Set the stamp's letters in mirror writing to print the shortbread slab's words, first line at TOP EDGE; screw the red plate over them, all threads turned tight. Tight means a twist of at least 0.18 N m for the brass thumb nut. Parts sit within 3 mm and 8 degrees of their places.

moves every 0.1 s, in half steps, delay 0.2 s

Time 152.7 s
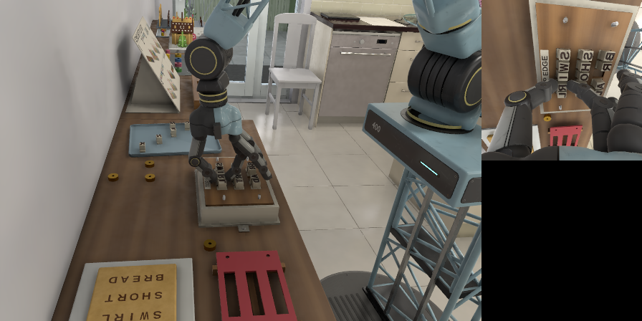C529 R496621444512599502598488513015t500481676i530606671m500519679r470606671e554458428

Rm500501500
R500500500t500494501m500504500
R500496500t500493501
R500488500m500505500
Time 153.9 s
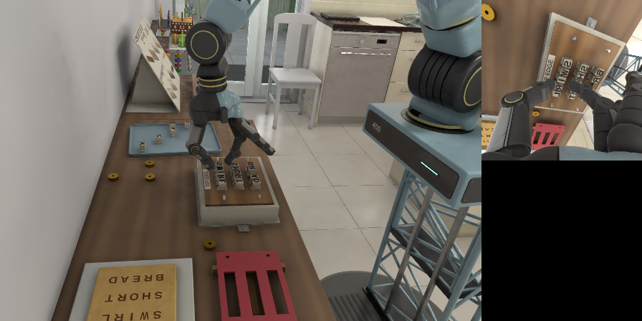C529 R494614450511599505589488544024t500475676i530618662m500523678r470620661e558454433

R489498560501404502500i500501499r500505496
R488498558501404502500
R490500557501406502500e502490562
R489500556502410499500i500501499e504492565
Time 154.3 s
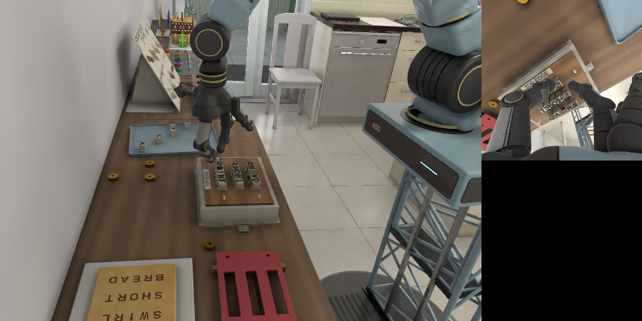C529 R492614462505599511540488591024t500475676i530624658m500522678r470624658e558452443

R489500556502414499500e506492564
R492498552500420500500
R491498547499426503500
R493500546501428502500
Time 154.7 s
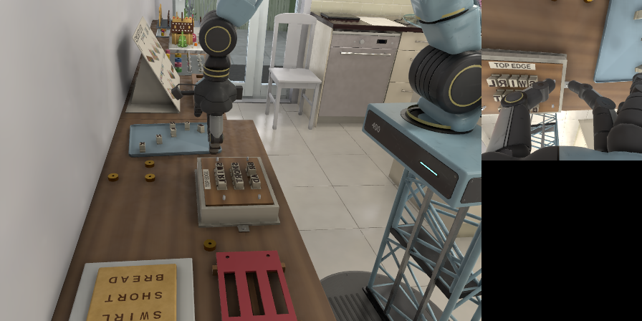C529 R489614474498599512476488596024t500475676i530625657m500522678r470624657e558451456

R494500544500430500500
R491500540500434500500
R491500543500436500500
R493500542500436500500
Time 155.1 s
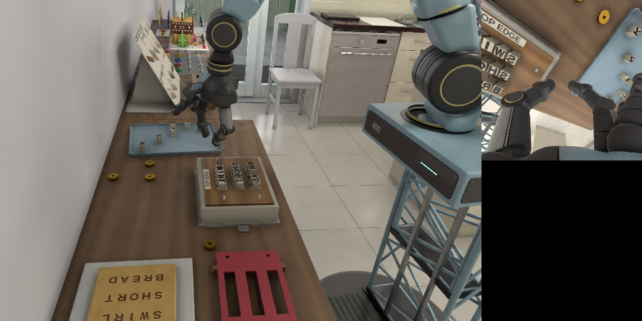C529 R488614483492599509430488571024t500475676i530625657m500522678r470624657e560450468

R493500542500436500500
R493500542500436500500
R491500540500436500500e511512580
R490500541500436500500
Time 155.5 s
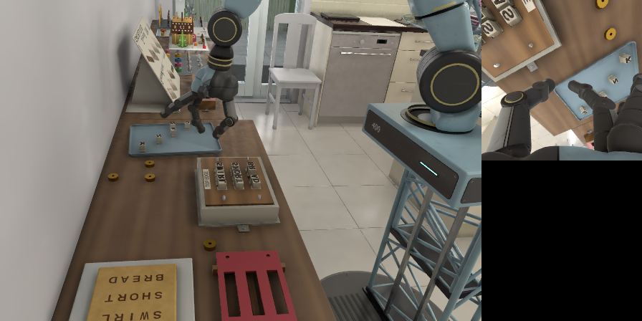C529 R486614493489599504404488526024t500475676i530625657m500522678r470624657e562451485

R492500545500434500500
R492500545500432500500
R490500546499428498500
R489500548499424498500
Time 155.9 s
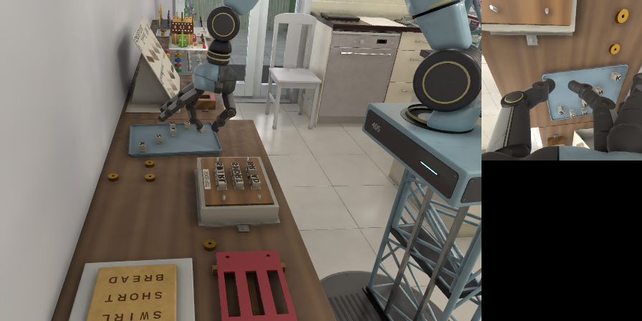C529 R484614500488599499402488485024t500475676i530625657m500522678r470624657e564454497

R489502551500420500500
R489502551500418500500
R488500554500416500500
R486500555500414500500e514552589
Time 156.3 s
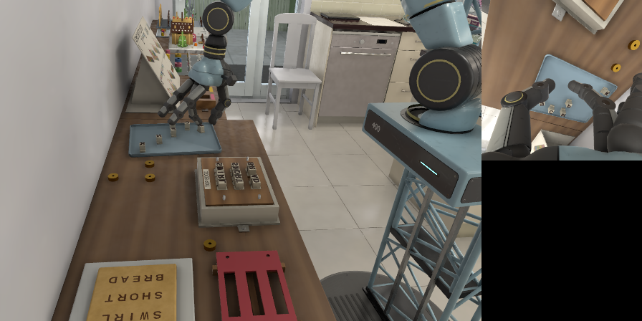C529 R482614510491599493424489436024t500475676i530625657m500522678r470625657e567460515

R487500557499410498500
R487502557499408498500
R485508556500408500500
R486518555500408500500
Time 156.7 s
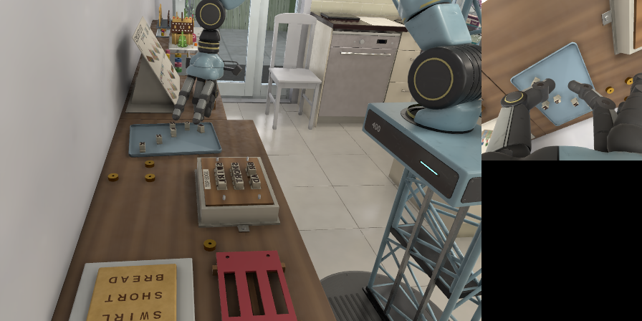C529 R480613521497599489476488404024t500475676i530625657m500522678r470625657e570470533

R487534552500414500500
R488550547500424500500
R490548534503444501500
R495532519503466501500e489536521
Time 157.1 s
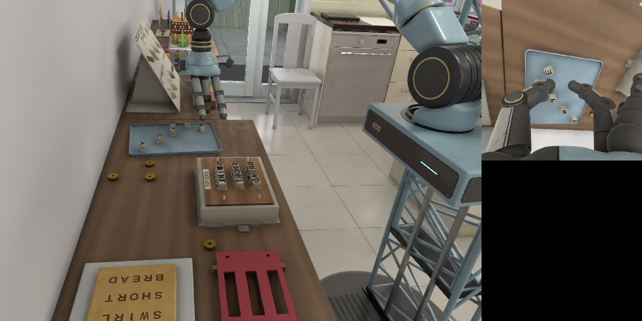C529 R477618534506599489546487412024t500475676i530625657m500522678r470625657e568487549

R499516505503484501500
R501506502500496500500
hold
hold
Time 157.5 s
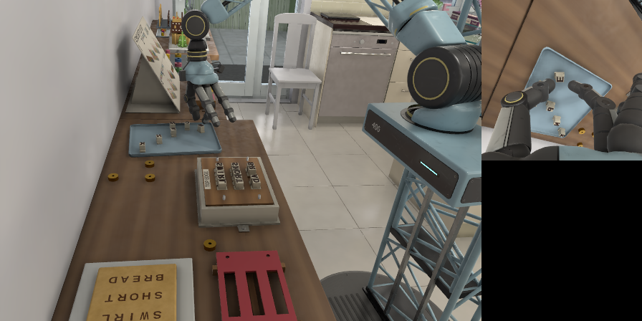C529 R476624538508599491564488425024t500475676i530625657m500522678r470625657e567492552

hold
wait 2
R501510502
R501520502500502500500
R501526502
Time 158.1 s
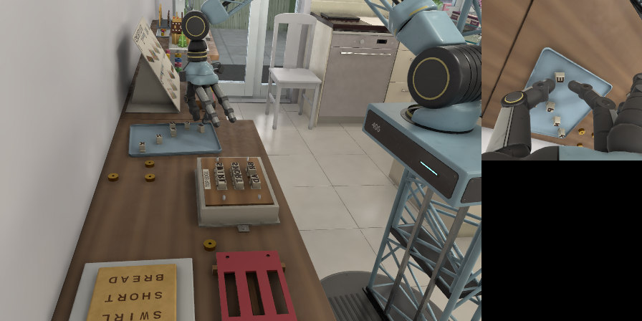C529 R476625538508599491564488424024t500475676i530625657m500522678r470625657e567492552

R500524500
R500518500
R500514500
hold
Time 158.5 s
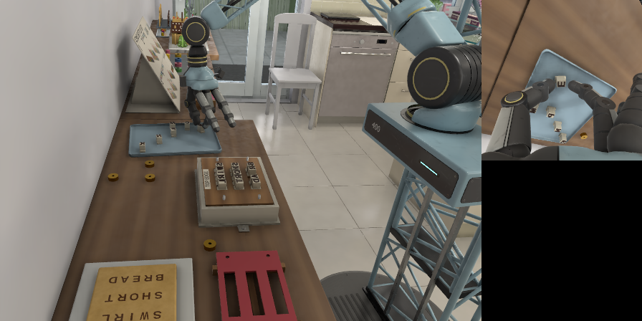C529 R476629538508599490564488424024t500475676i530625657m500522678r470625657e565495553

hold
hold
Rt500503500m500498500
Rt500506500m500495500
Rm500495500
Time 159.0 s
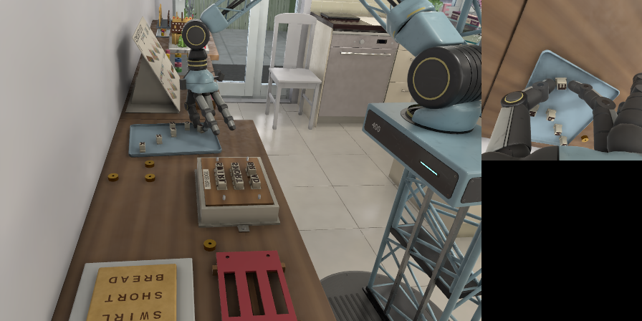C529 R476631538508599491564488424024t500475676i530625657m500522678r470625657e565496553

Rt500502499i500499501m500497499
Rt500504498i500494505m500493497r500496503
Ri500493506r500493506
R500498500t500505499i500492506m500494499r500493506
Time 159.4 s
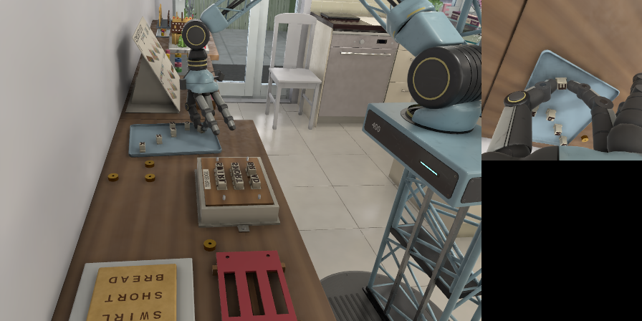C529 R476631538508599491564488424016t500480676i530624657m500519678r470624657e565495553

R500490500i500492506m500495499r500492506
R501476497500502500500t500504499i500492506r500492506
R504452491500506500500i500493505
R509430483500512500500i500493505r500493504
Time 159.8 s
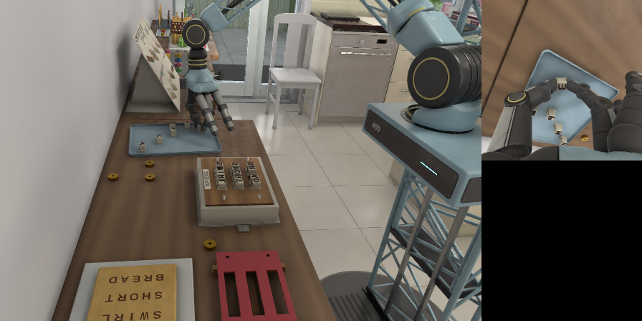C529 R476630538508599490563488424014t500480676i530615664m500518678r470616665e565495553

R521424457500530500500i500494504
R533434431500548500500e534422452
R544458406500564500500r500497502e527418440
R551482395500574500500e518420429
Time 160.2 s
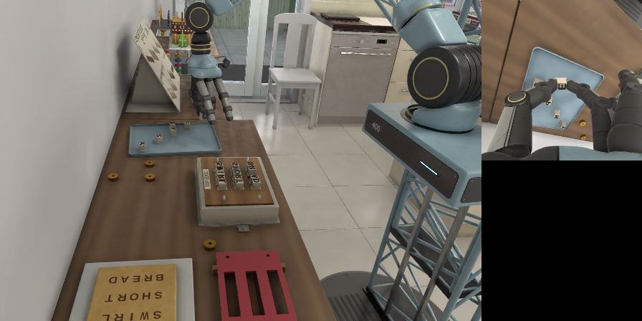C529 R479617532506599490551488415014t500480676i530607670m500518678r470607669e570485548

R553496386500580500500e510422417
R555500383499580498500
R555500383497580499500
R554500388498580501500
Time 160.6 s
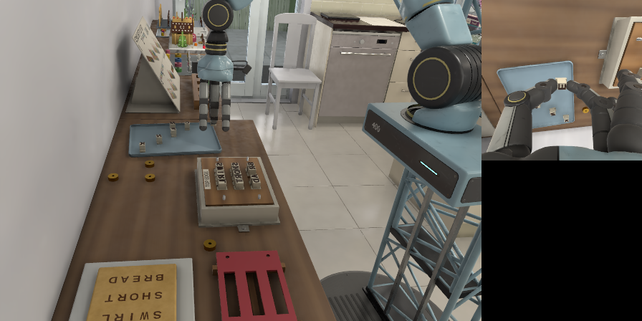C529 R489613510500599489500489401014t500480676i530606671m500518678r470605671e574468533

R551500395498574501500
R546498402497568499500
R542500411497562499500
R539500421499556498500
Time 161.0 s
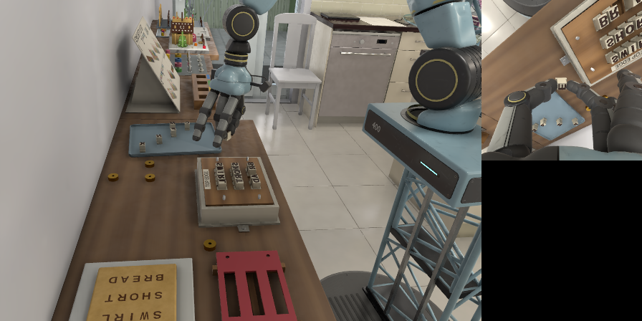C529 R501613485493599491443488419014t500481676i530606671m500518678r470605671e574452505

R536500424499552498500
R533498427499550498500e506480436
R532498429498548501500e508484448
R531500432498546501500e508486451
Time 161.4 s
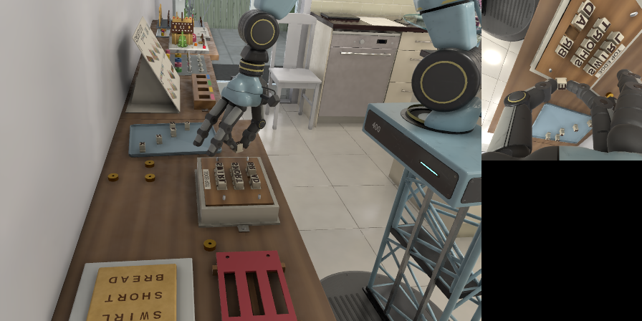C529 R507613471491599493418489444014t500481676i530606671m500518678r470605671e574447491

R530502433497544499500e505490450
R528504439499542498500e500492453
R523506449500536500500e497496460
R515508467500522500500e494498475
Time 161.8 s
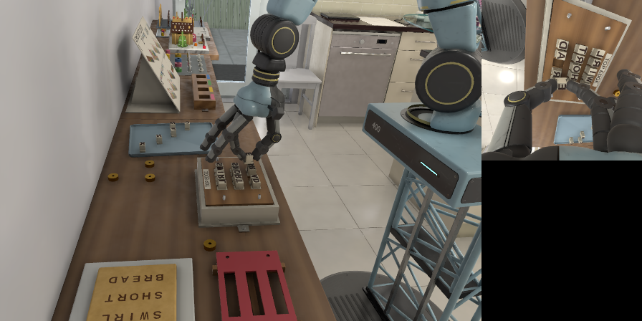C529 R514613455489599496403488477014t500481676i530606671m500518678r470605671e576443477

R506506487
R502502499499502498500
hold
hold
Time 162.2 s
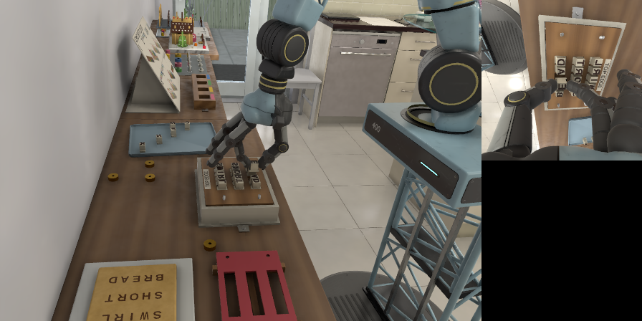C529 R516614451489599498402489487014t500481676i530606671m500518678r470605671e575443473

hold
hold
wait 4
R499510498501502502500
R499520498
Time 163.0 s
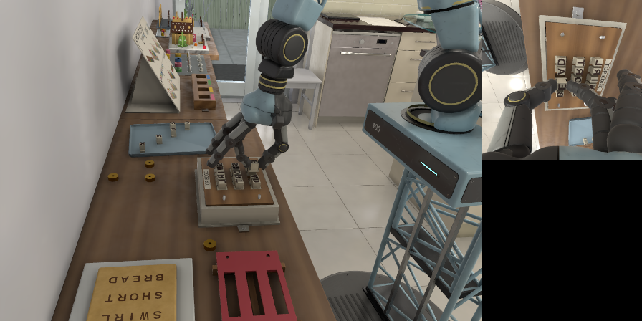C529 R516614451489599498402489487014t500481676i530606671m500518678r470605671e575443474

R499522498
R500518500
R501512502
R500510500
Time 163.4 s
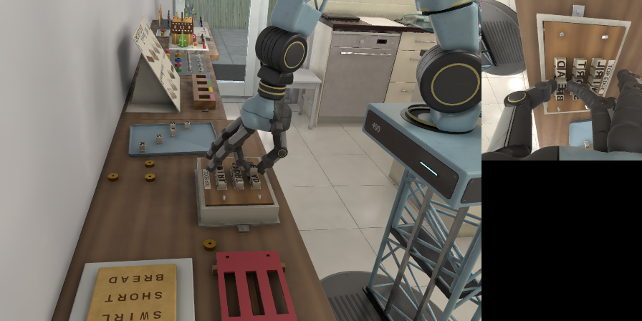C529 R516618451489599498401489488014t500481676i530606671m500518678r470605671e571444472

R501508502
R501506502
R500504500
hold
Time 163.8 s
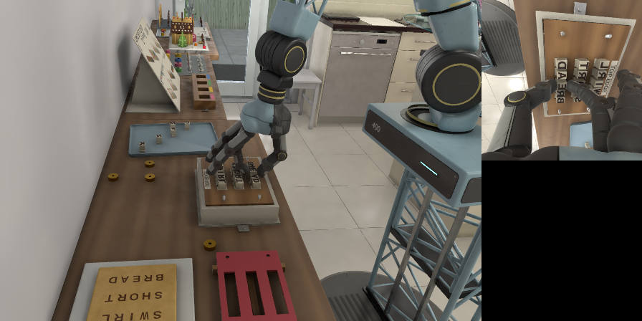C529 R516620451489599498401488488014t500481676i530606671m500518678r470605671e569446471

hold
hold
hold
hold
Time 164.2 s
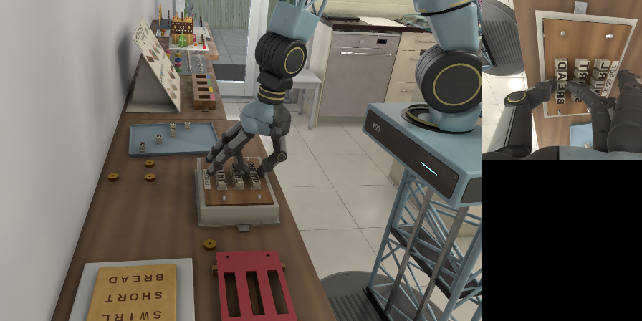C529 R516620451489599498401488487014t500481676i530606671m500518678r470605671e568446471

hold
R500504500t500502499m500497499
R500508500t500499500m500499500
Rm500501500
R500504500m500501500
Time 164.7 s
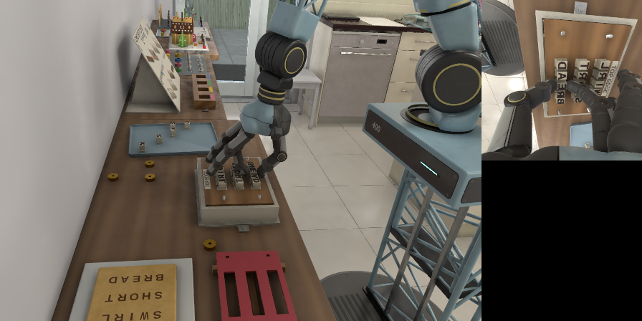C529 R516620451489599498401488487014t500480676i530606671m500518678r470605671e568446471

Rt500498500m500502500
R502504499t500497500m500502500
R502502499t500495501m500504500
R500498500t500494501m500505500
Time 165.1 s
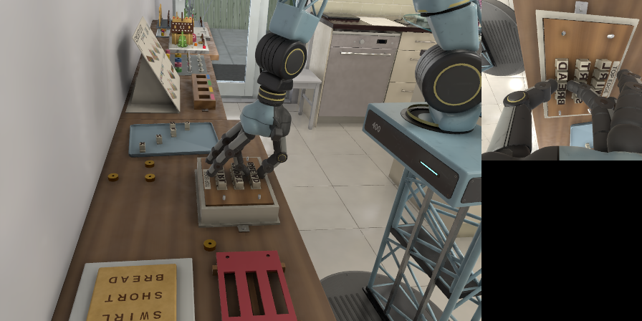C529 R516621451489599498401488487015t500481675i530606671m500519678r470605671e568446471

R500488500t500494501
R500476500t500495501m500504501
R500460488t500499501i500501499m500501501r500501499
R500454472499500498500t500501500i500510494m500499500r500510493
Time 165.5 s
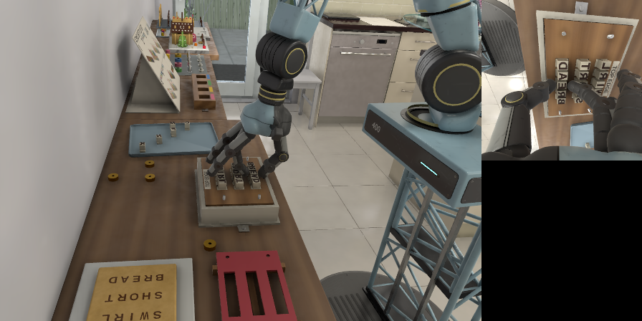C529 R516620451488599498401488487023t500476676i530606671m500522677r470605671e569446471

R500466437i500514490m500498500r500514490
R498486408500502496500i500514490r500513491e490502471
R495498384i500505495r500509493e468510466
R495500379501500495500i500507494r500507495
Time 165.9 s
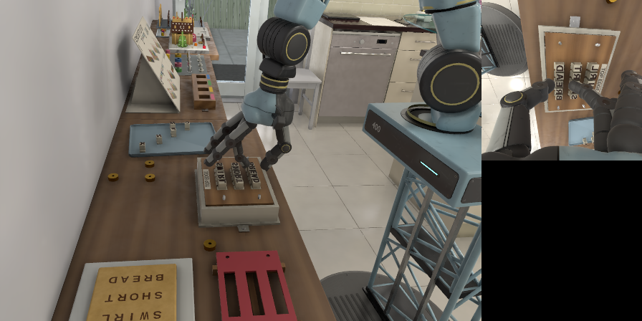C529 R516612442489599498401489488024t500475676i530616664m500523678r470615664e575443468

R498500373500500496500r500505496
R498500368500500496500i500507494
R498500366500500496500
R497500364500500496500r500503497
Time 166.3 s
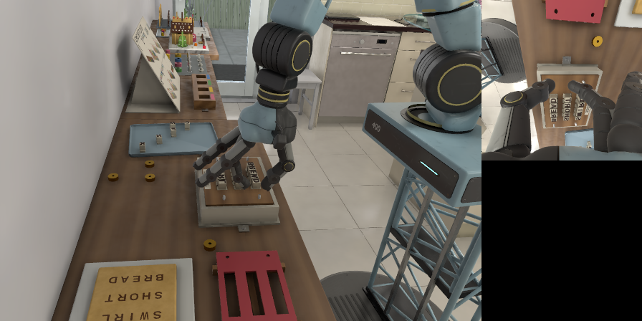C529 R515612420492600499401492488023t500475676i530620662m500522678r470624658e569445461

R497502364500502496500
R497506367498502497500e452534443
R497518378498500497500e449540442
R497532394498500497500e449546439
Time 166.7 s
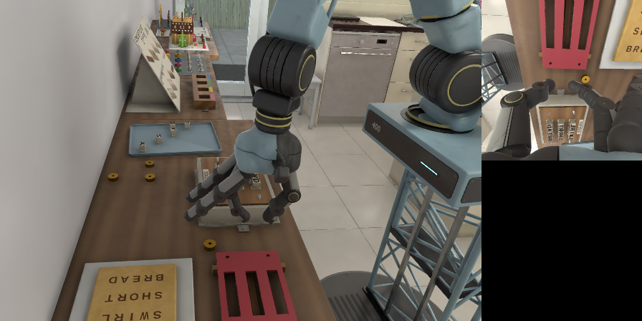C529 R515612392496600500401496489023t500475676i530624657m500522678r470621660e560450448

R498534427r500504496
R499524459499500498500
R499510487
Rr500503497
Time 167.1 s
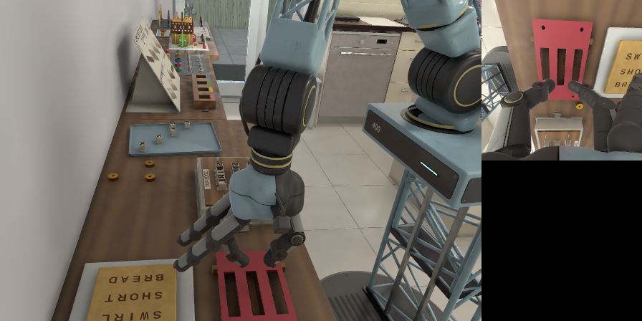C529 R514617370498600500401498490023t500475676i530625657m500522678r470622659e550459436

hold
hold
R500500500
Rr500505496
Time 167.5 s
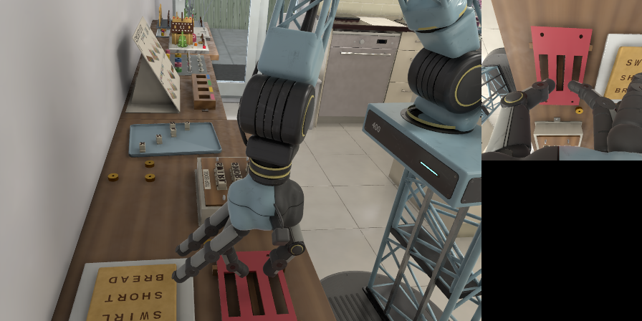C529 R514619368499600500401499490023t500475676i530625657m500522678r470621660e549460434

Rt500493503i500497503m500507503r500502499
Rt500473507i500488509m500527506r500492506
Rt500452506i500480515m500544505r500477516
Rt500444499i500475516m500557498r500475516
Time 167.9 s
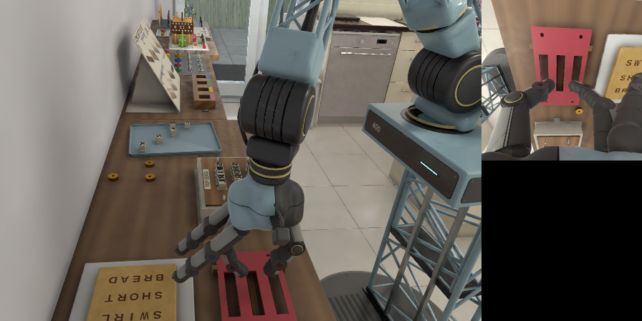C529 R514619368499600500401499490029t500473677i530623658m500525680r470624658e549460434

Rt500453494i500476513r500478511
Rt500469493m500528494
Rt500484495
hold
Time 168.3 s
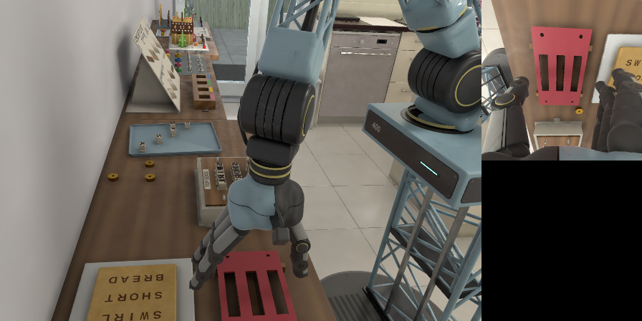C529 R514619368499600500401499490142t500417680i530596676m500582681r470593679e549460434

Rt500499498i500498500m500501499r500500499
R500502500t500504499i500495500m500496499r500496499
R500506500t500507500i500492500m500493500r500493500
R501510502t500509500i500490500m500491500r500490500
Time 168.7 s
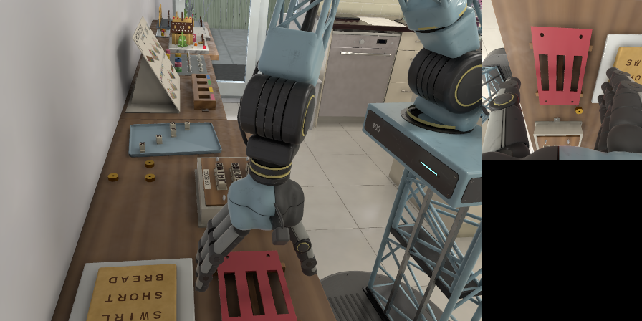C529 R514619368499600500401499490152t500409676i530590678m500589678r470589678e549460434

R501510502t500510500i500490500m500490500r500490500
R501512502t500501500i500501500m500500499r500499500
R500512500500498500500t500496500i500501500m500501500r500501500
R500514500t500498500i500498500m500499500r500498500
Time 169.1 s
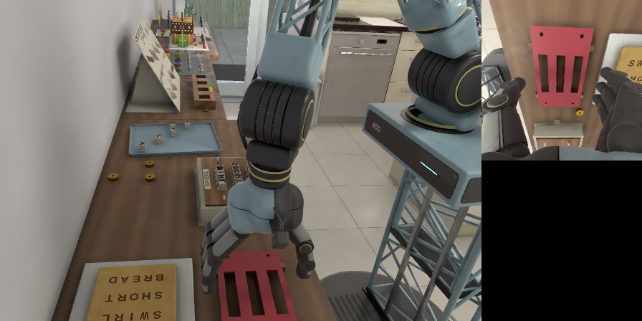C529 R514621368499600500401499490136t500419677i530578678m500578679r470578678e548461433

R500514500t500503499i500496500m500495500
R503516501t500506500i500496500
R501516502t500505500i500498500r500498500
R501516502t500503500
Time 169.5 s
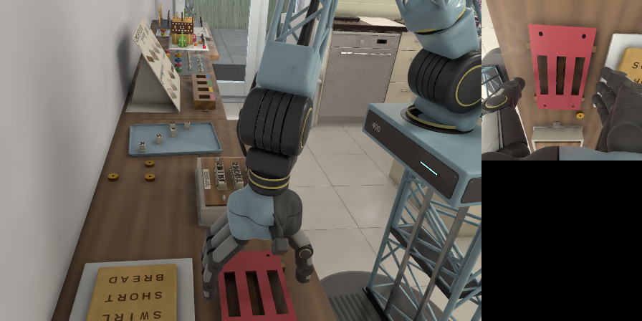C529 R514624368499600500401499489135t500418676i530577678m500577678r470576678e547462432

R501518502t500500501i500500499m500499500
R500522500t500499500
R500526500t500501499i500499500
R500522500t500503500m500499500r500499500
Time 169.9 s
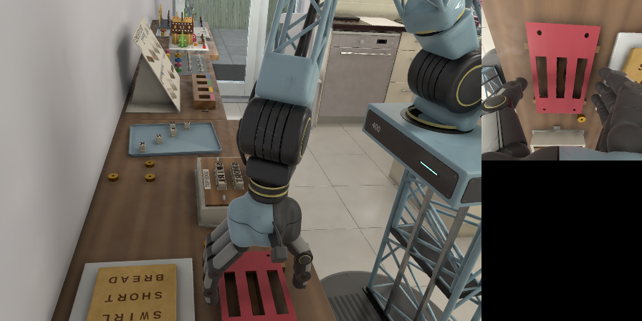C529 R514628369499600500401499489131t500420677i530576678m500575678r470575678e545465430

R500518500t500501499i500499500m500501500r500500499
R500508500t500501500
R500504500m500501500r500501500
hold
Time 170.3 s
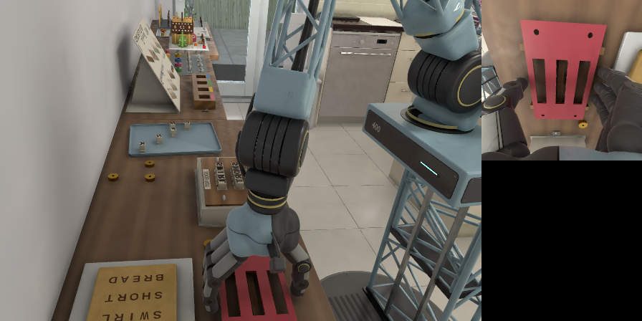C529 R514632369499600500401499489129t500422676i530575678m500575678r470574678e543466428

hold
Ri500498500m500499500r500498500
Rt500504500i500495500m500496500r500495500
Rt500505500i500494500m500492500
Ri500494500m500495500r500495500
Ri500495500m500495500r500495500
Rt500497499i500499500m500500499r500495500
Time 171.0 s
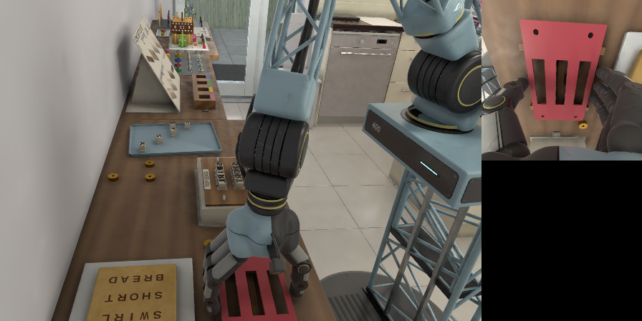C529 R514632369499600500401499489124t500425676i530571678m500572678r470572678e543467427

Rt500501500i500498500m500499500r500499500
Rt500505501i500497501m500498501
Rt500510502i500495501m500496501r500499501
R500496500t500508502i500496501
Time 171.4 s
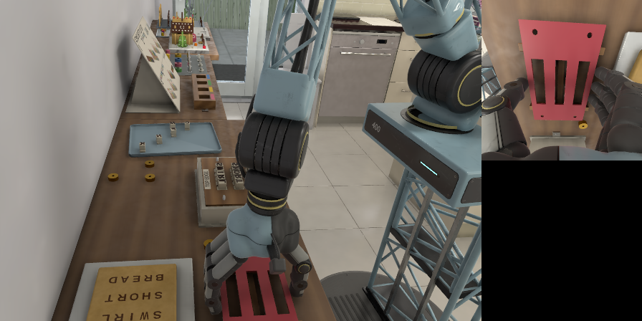C529 R514632369499600500401499489121t500424676i530568678m500569678r470568678e543467427

R500494500t500509501i500493500m500494500r500495500
R500488500
R501482502r500495500
R501474502t500509501
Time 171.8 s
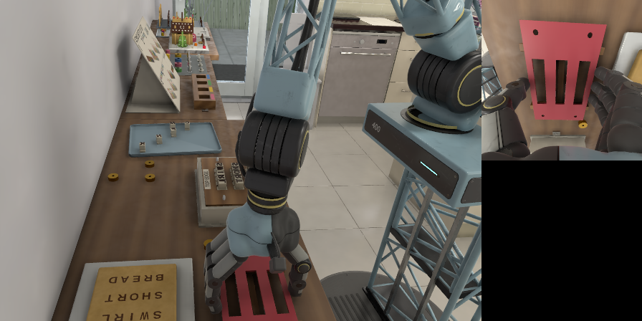C529 R514631368499600500401499489118t500427677i530567678m500568678r470568678e544466428

R501468502
R499452505
R499432510e528466542
R496438533
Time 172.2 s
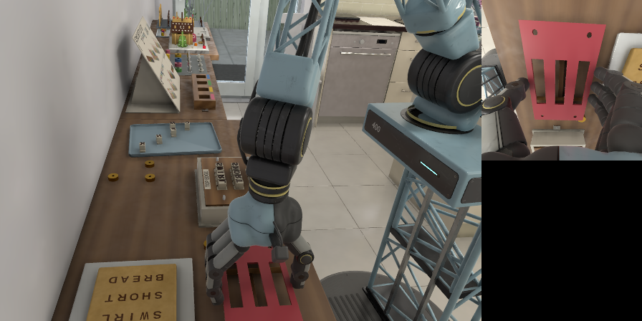C529 R514626369499600500401499489118t500426676i530567678m500567678r470567678e546464430

R492462561
R489486591
R487496610500498500500
R486498620
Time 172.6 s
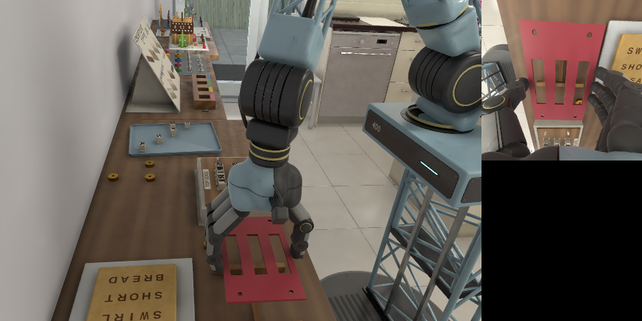C529 R513615377498600499401498489118t500426676i530567678m500567678r470567678e552457439

R485500623e513484572
R484500621e513488572
R485500623502500499500
R485500623
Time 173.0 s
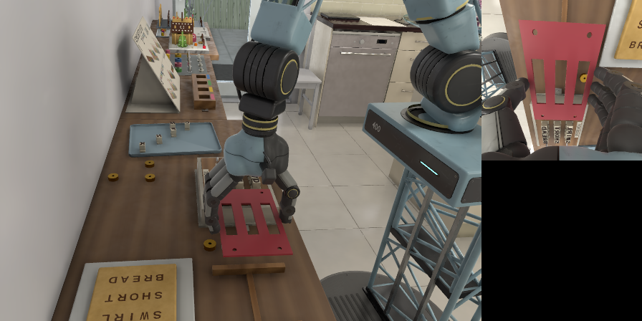C529 R510615405498600499401498488118t500426676i530567678m500567678r470567678e556452457

R487498622
R485500623
R486500620
R489502605502498499500e510500559
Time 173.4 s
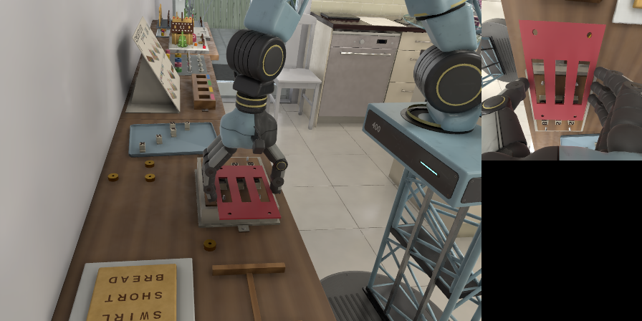C529 R508615427498600499401498487118t500426676i530567678m500567678r470567678e560450466

R491506585e505504551
R493510554e499506529
R497508525e496504509
R499504505e497502499
